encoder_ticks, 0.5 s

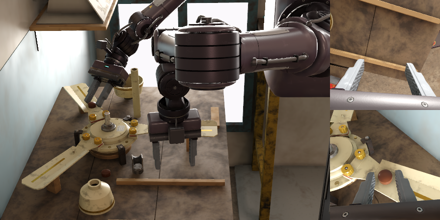R joints 83 57 -120 80 -3 29 -110, 604 -224 77, 41 71 -58, 87 -50 -1, 33. L joints 112 47 -120 132 -70 2 -88, 347 169 143, 0 -1 -100, -98 -18 0, 67. Torso joints 750. Base. Camera 290 1168 861, 6 -86 -50, -100 -6 -3
2989,2697,678,2961,2011,2382,793,33,3328,2581,680,3551,1256,2072,1046,67,750,0,0,2048

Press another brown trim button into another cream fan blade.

3057,2865,632,3048,1955,2446,683,38,3328,2582,680,3552,1256,2072,1047,67,750,0,0,2048
